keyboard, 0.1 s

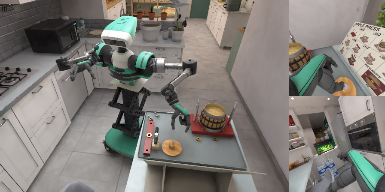R -349 511 880, 33 44 -84, -81 -32 -49, 96, tips 15 -12 123, 21 106 124, 4 106 125, -13 107 122, -28 104 102. L 187 687 642, -18 77 -61, -96 0 29, 33, tips 15 -13 124, 15 -80 126, 6 -43 74, -10 -40 66, -21 -39 60. Base. Camera 826, 0 59 81, 100 0 0

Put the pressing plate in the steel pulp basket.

L> a9 f14 s5 k1 q2 x1
